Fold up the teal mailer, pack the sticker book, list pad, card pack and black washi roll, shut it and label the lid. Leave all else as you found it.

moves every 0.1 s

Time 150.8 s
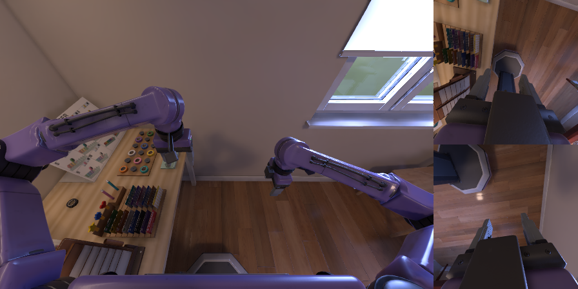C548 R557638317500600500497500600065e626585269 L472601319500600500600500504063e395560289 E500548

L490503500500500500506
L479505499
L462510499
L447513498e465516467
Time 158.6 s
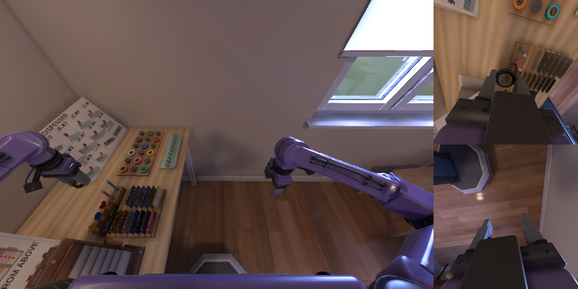C548 R557638317500600500497500600065e626585269 L373627316499600501600501504041e367577232 E500548

L580456502
L580457502
L579457502
L576460502
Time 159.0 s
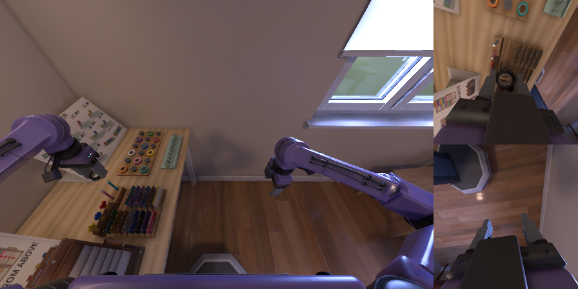C548 R557638317500600500497500600065e626585269 L397614317499600501600501504041e367575238 E500548

L568463502
L559469501
L548474501
L539480501e506491527
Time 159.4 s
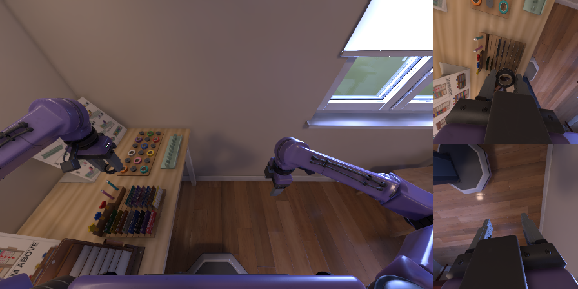C548 R557638317500600500497500600065e626585269 L414605317500600500600500504041e369571248 E500548

L530484501e505494521
L523488500e505495517
L515492500e503498511
hold
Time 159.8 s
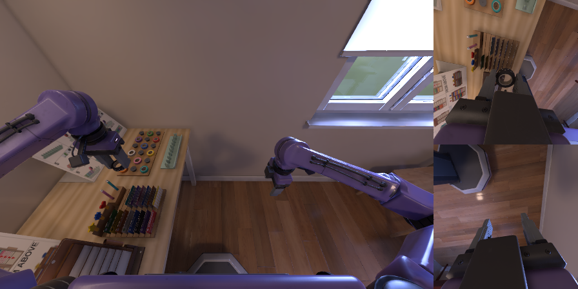C548 R557638317500600500497500600065e626585269 L421601317500600500600500504041e370569254 E500548

hold
L501499500
hold
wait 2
B496500504
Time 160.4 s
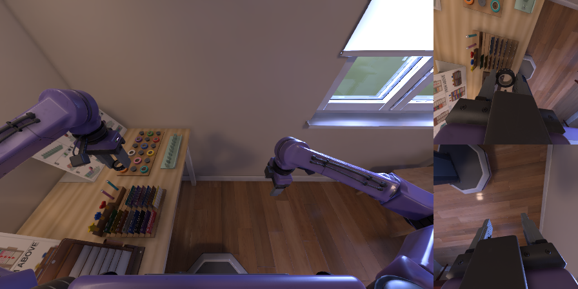C548 R557638317500600500497500600065e626585269 L422601317500600500600500504041e370569255 E500548

B488500512
B478500521
B469499530
L498498495 B461499538
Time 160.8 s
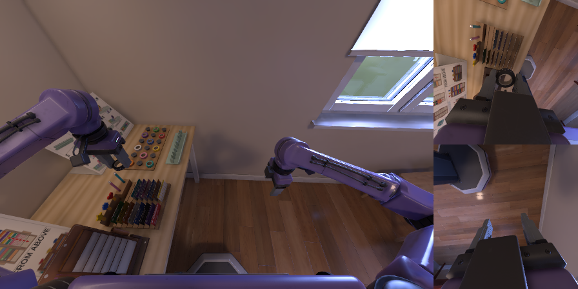C549 R557638316500600500497500600065e626585268 L422601317500600499600500504041e370569254 E500548

R499499498 B454498546
B447497552
L500499498 B440497559
R499499499 B435496562
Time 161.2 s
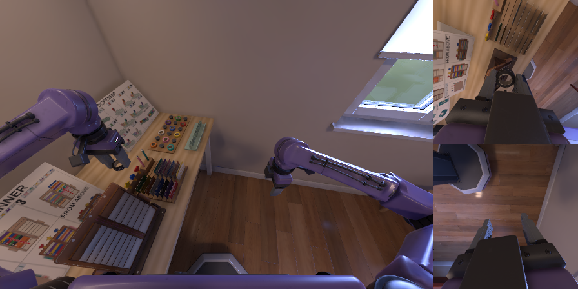C549 R557638316500600500497500600065e626585268 L422601317500600500600500504041e371569254 E500548

L500499496 B431496566
B428495570
B425495571
B424495573
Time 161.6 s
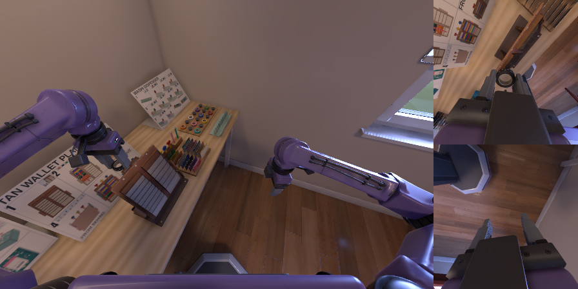C548 R557638317500600500497500600065e626585269 L422601317500600500600500504041e371569254 E500548

B424495572
B426495571
B429495569
B433495565
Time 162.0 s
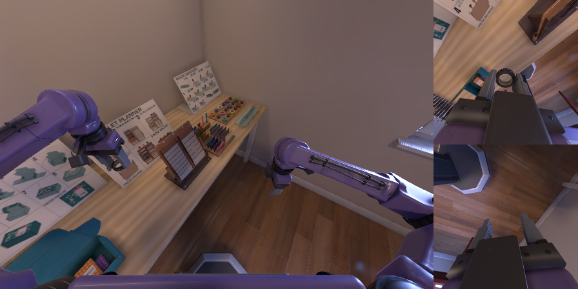C548 R557638317500600500497500600065e626585270 L422601317500600500600500504041e371569255 E500548

B437496560
B442497554
B449497548
B456498543
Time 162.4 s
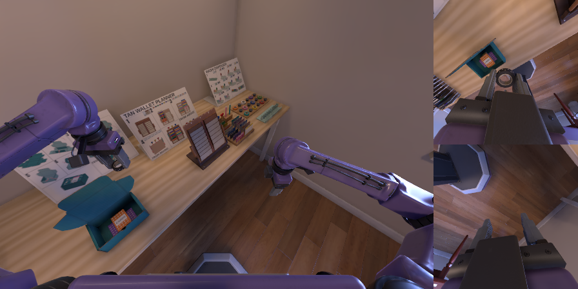C548 R557638317500600500497500600065e626585270 L422601317500600500600500504041e371569255 E500548

R501501501 L501500503 B464498534
B473499525
B482499517
R502501502 L502501503 B491499508
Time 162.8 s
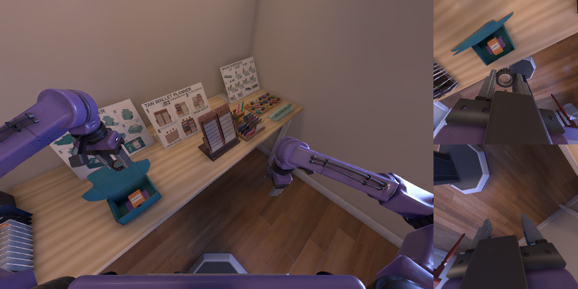C548 R557638317500600500497500600065e626585270 L422601317500600500600500504041e371569256 E500548

R502501502 L502501503 B498499508
B502499516
B504499530
R498500500 L498500500 B505499544
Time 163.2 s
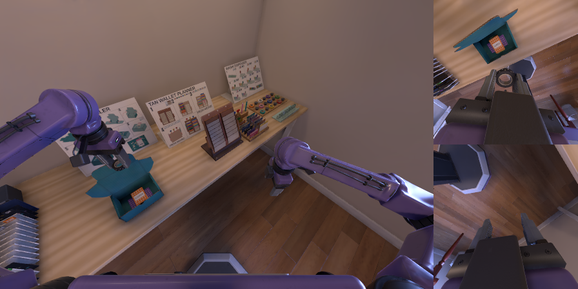C548 R557638317500600500497500600065e626585269 L422601317500600500600500504041e370569255 E500548

L497500498 B507499556
B508500566
R499500501 B509500573
B510500579
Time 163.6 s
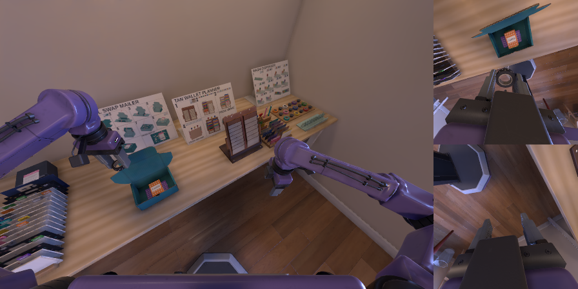C548 R557638317500600500497500600065e626585269 L422601317500600500600500504041e370569255 E500548

B511500582
L499500499 B511500585
B511500585
B510500583
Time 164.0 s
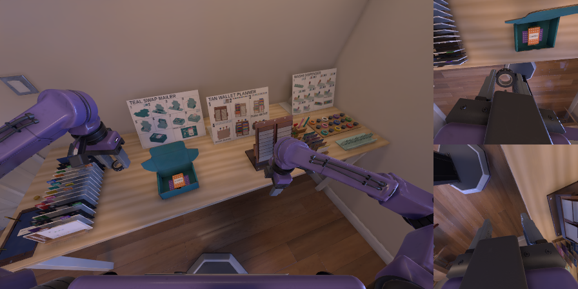C548 R556638317500600500497500600065e626585269 L421601317500600500600500504041e370569254 E500548

B510500577
B509500569
B508500559
L501499500 B506500548
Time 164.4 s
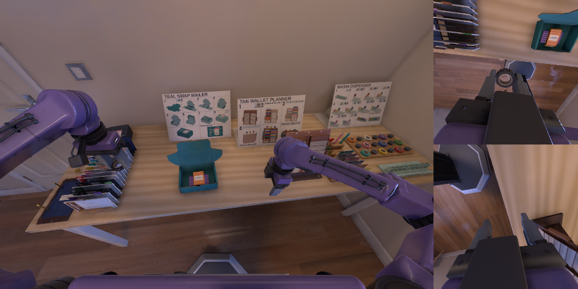C548 R557638317500600500497500600065e626585270 L421601317500600500600500504041e370569254 E500548

L501499500 B505499535
R501499499 B503499520
L502499500
R502500499 L502500501
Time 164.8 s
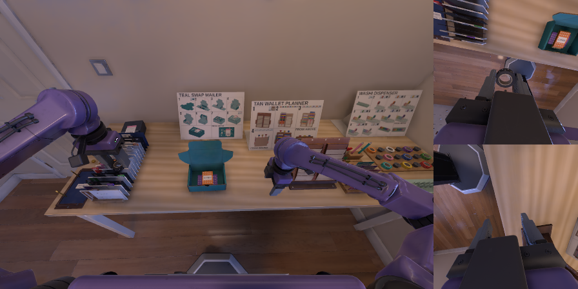C548 R557638317500600500497500600065e626585269 L422601317500600500600500504041e371569254 E500548

hold
hold
L500500500
hold
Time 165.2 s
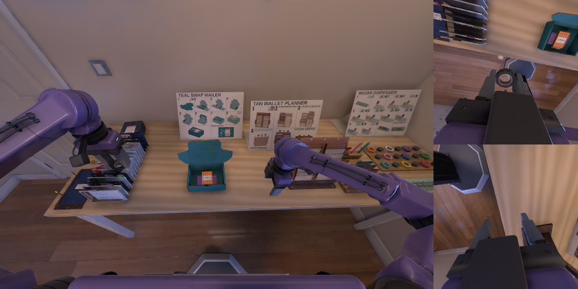C548 R557638317500600500497500600065e626585269 L422601317500600500600500504041e370569255 E500548

hold
R494498506500500500475 L507505502 B500500500
R487496514500500501500 L515512505
R476493526 L526522509
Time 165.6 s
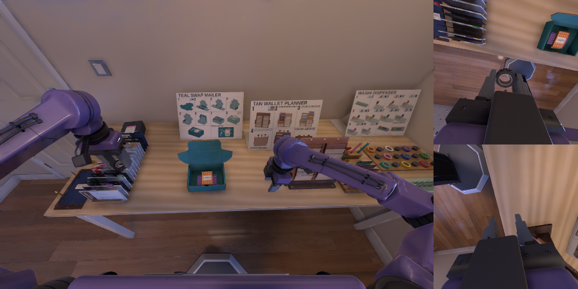C548 R555638318500600500497500600040e625585271 L423602318500600500600500504041e371569256 E500548

R467490536500499502500 L535531512
R457487547500499503500e461504547 L546539516
R449484554500499503500e452504551 L554546518
R444483559500499504500 L561550519
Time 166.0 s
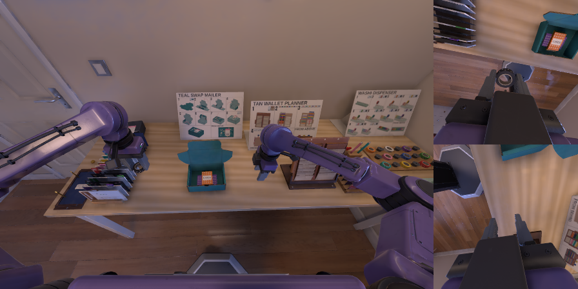C548 R545634330497600499497501600040e615586284 L435612322500600499600501504041e375569266 E500548

R442482561 L564553520501499499500e532515553
R444483559501499504500 L565554521501499499500e536519553
R448484554501499503500 L566555521
R456486546501499503500 L566555520e546525549
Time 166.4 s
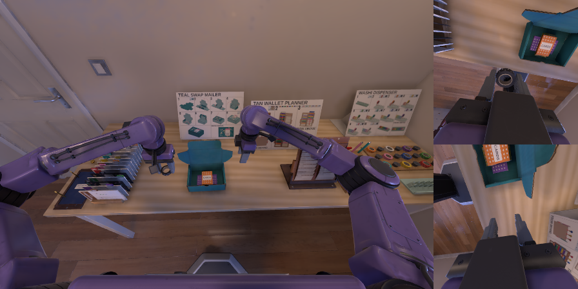C548 R528629348494600499496501600040e597585298 L454628328499600499600501505041e385573282 E500548

R463488538501499503500 L567554520e549526545
R471490530 L566553522e553528541
R478493524 L565551526e559528538
R485499517 L560546531501499500500e560528532
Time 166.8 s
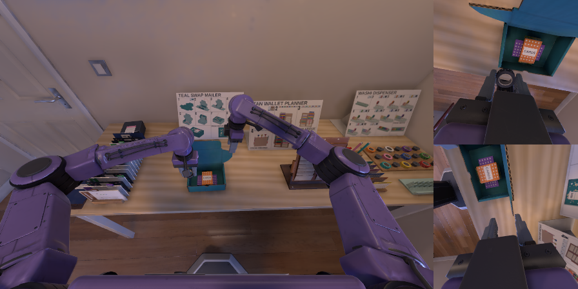C548 R518626359492600499495501600040e584583303 L474644335500600499600500505041e401582295 E500548

R490504511 L553540534
R495505506 L540537529
R497504502 L527537521
L514535512
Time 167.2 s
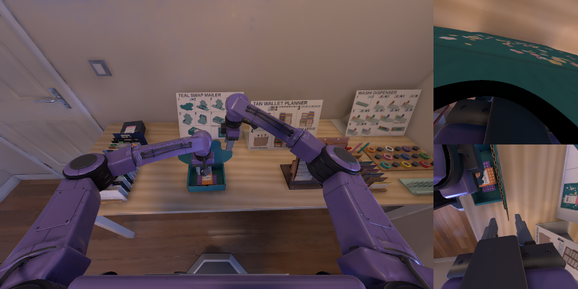C548 R515627361492600499495500600040e580583304 L487656343499600499600501505041e416588302 E500548

L506532506501500499500e510518499
L501526502e505516498
R500500500 L500522501e502514497
L500517500
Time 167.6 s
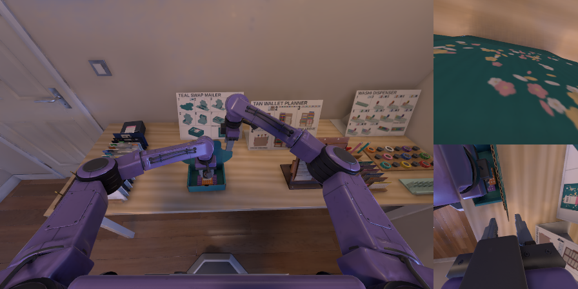C548 R515627361492600500495500600040e580584304 L489665345500600500600500505041e419593302 E500548

L500513500
L500510500
L500508500
hold
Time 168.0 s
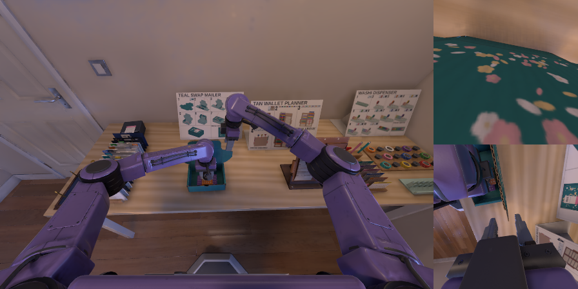C548 R515627361492600500495500600040e580583304 L489669345500600500600500505041e420595302 E500548

L500503500500500500510
L500501500500500500509
hold
hold
L500498500
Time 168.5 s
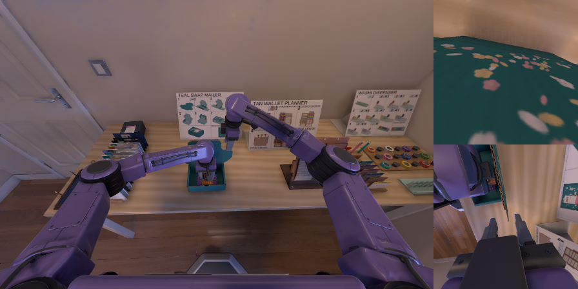C548 R515627362492600500495500600040e580583304 L489670345500600500600500505050e420595301 E500548

L500490500
L499479500
L498464498e492483502
L494452494500500500490e485479500
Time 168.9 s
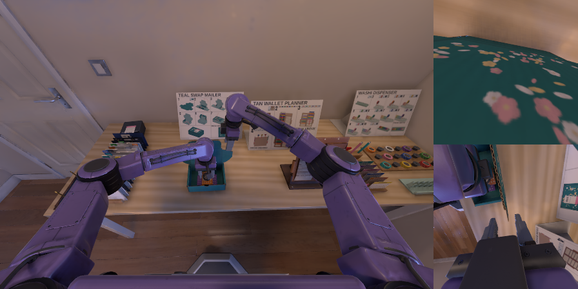C548 R515627361492600500495500600040e580583304 L489665345500600500600500505050e419593302 E500548

L482446482500501500500
L470444471500504500500
L470437471501517500500e458468486
L477428478501531499500e468468488
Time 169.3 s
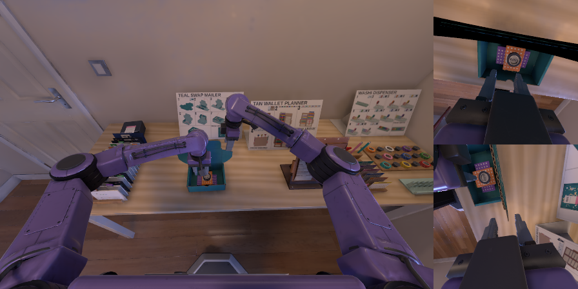C548 R515627361491600500495500600040e580584304 L482649339500600501600500501040e408584299 E500548

L488420488501543499500e480470492
L493417497501548499500e489471496
L491424508502551499500e494477497
L484435520502552498500e497484498
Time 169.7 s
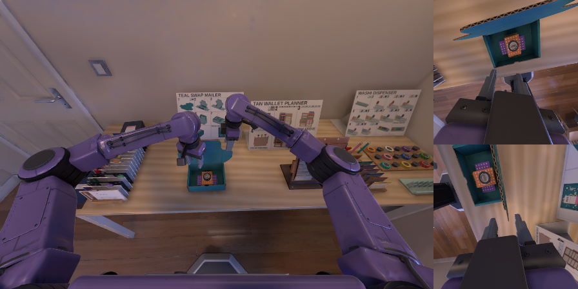C548 R515628362492600500495500600040e580584304 L479625337503600502590499457040e403576297 E500548

L471453535502553498500e496496498
L461470547502552498500e496506497
L456489553502550498500e499515499
L458504551502548498500e503522501
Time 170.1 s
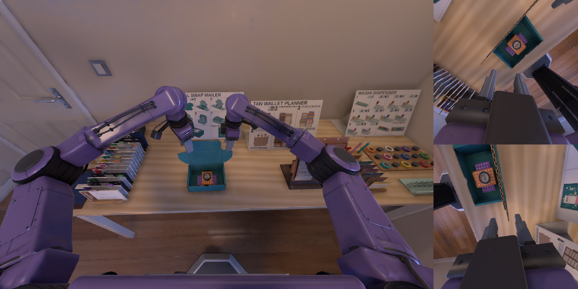C548 R515627362492600500495500600040e580584305 L470612349506600502555498417040e402576297 E500548

L468520538502542499500e503526500
L480530523502535499500e503529499
L490534511502527500500
L496532504502521500500
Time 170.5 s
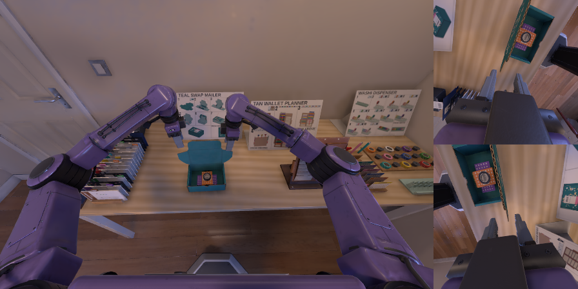C548 R515627361492600500495500600040e580584304 L462619358508600500518499402040e403584296 E500548

L499527501502514500500
L500521500
L500514500
hold
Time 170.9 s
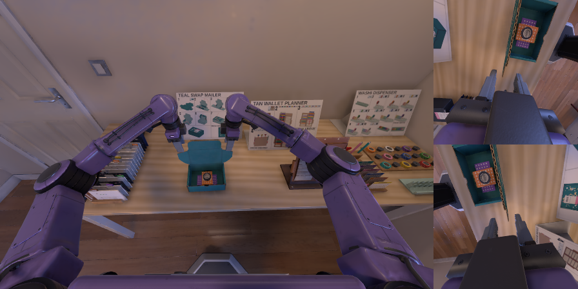C548 R515627361492600500495500600040e580584304 L461626359508600501506500400040e403588296 E500548

L500503500500501500500
hold
hold
hold
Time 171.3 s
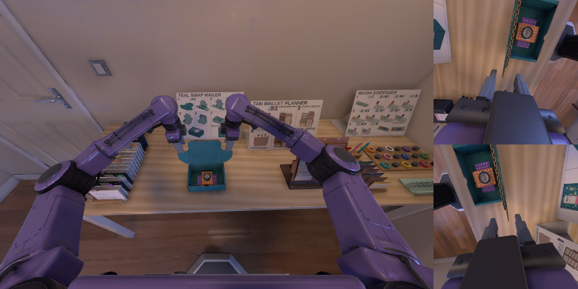C548 R515627361492600500495500600040e580584304 L461627359509600501505500400040e403588296 E500548

R498508502498500500500 L500508502498500500500
R497517503496500500500 L500517503496500499500e508509503
R496526503 L501525503e509515502
R497529502497500500500 L501529502497500500500
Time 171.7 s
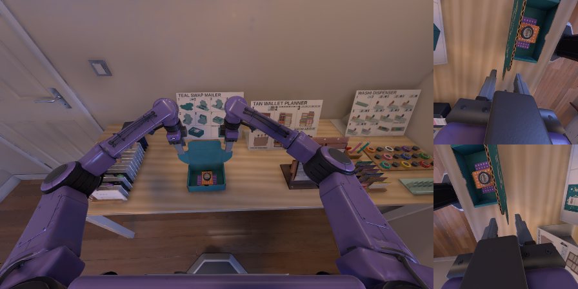C548 R514632362492600496495503600040e578585305 L461632360509600497505497400040e404590296 E500548

R497526500 L502526501
R498520499e497513498 L502521499
hold
R499506499500500500460 L501507499500500500460
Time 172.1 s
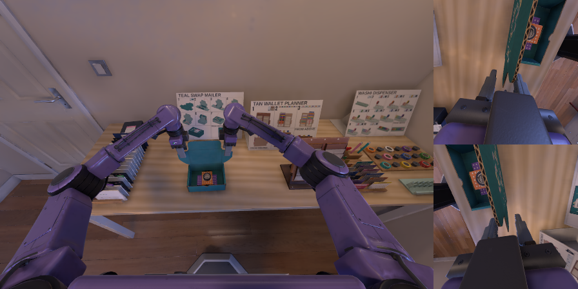C548 R514638362492600496495504600039e577589304 L462638360509600497505496400040e406594296 E500548

hold
R500501500 L500501500
hold
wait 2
R500500499500502500500 L500500499500498500500
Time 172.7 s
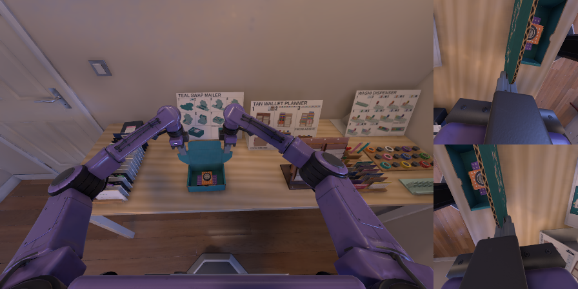C548 R514639362492600496495504600002e577589304 L462639360509600497505496400002e406594296 E500548

R500500498500510500500 L500500498500490500500
R500500496500520499500 L501500496500480500500
R499500493500534499500e510496499 L502500493500466501500e492496497
R498500491500545498500e511494499 L503499491500455501500e491495496
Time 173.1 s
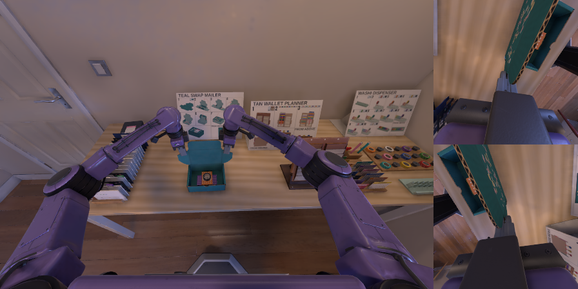C548 R514639361492600498516503599002e578588304 L462639358508600499526497404002e404593295 E500548

R496500490500554498500e509492499 L505499490499446502500e492492498
R495500490500559498500e506489500 L506499491499441502500e494491499
R493500491500561498500e502487502 L508499492499438502500e497489501
R492500491499562498500e498485503 L509499493500437502500e500488503
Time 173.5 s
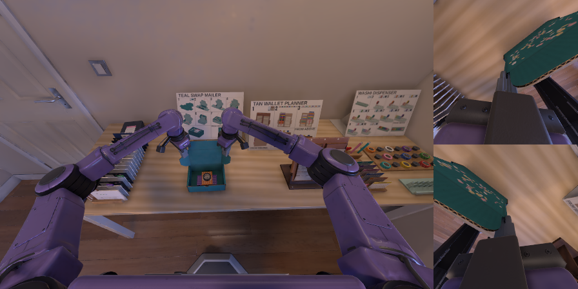C548 R512638358494600503569502572002e581586304 L464638356506600503576498436002e402591295 E500548

R491500493499561498500e494485503 L510500494500439502500e503488505
R490500495499559498500e491485504 L511500496500442502500e506487506
R491500496500552498500e489487504 L510500497500449502500e508489507
R492500497501543499500e491490503 L509500497501457501500
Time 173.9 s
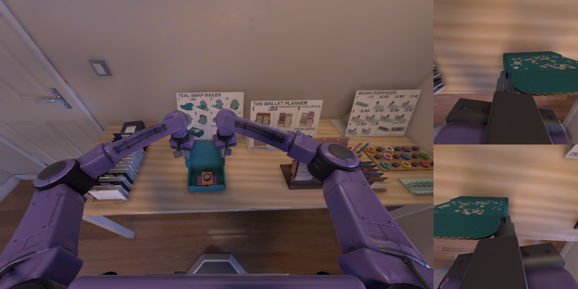C548 R509638357499600505598500521002e579581305 L467638354501600505599500489002e403587296 E500548

R495502492509529501500 L506502492509471500500
R498505485518516502500 L504504485518484500500
R501509477528506502500e536500490 L502508478528493501500
R502512472534502502500e538504488 L502512472533498501500
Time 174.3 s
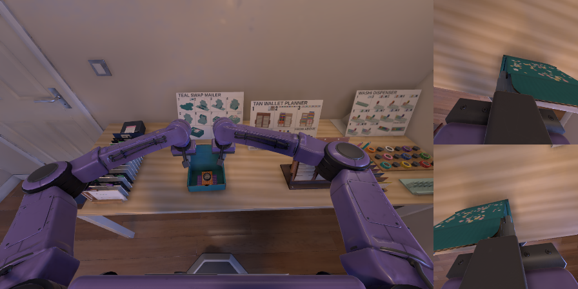C548 R509640352500597524600500502002e583579304 L468640350498597524600500509002e399586294 E500548

R502516470537500502500e533510488 L502516470537500502500
R502519470539500502500e524515490 L501519470538500502500e475523472
R502522473539500503500e513521492 L501522473539500502500
R501524475539500503500e506527494 L501524475538500501500
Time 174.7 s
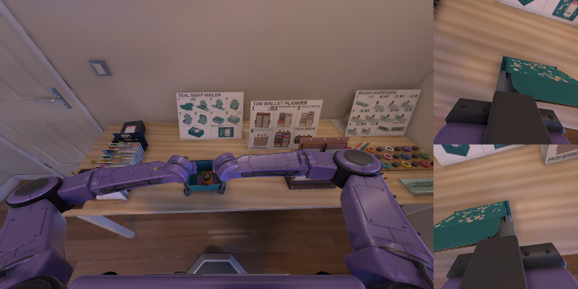C548 R509645344498580561600501502002e591583301 L468645342496579561600499508002e391592286 E500548

R501524479536500503500e499532495 L501524479536500501500
R501521482531500502522e495534495 L501521482531500501500
R500515488522500502500e494527496 L501515487522500501500
R500508493e495515498
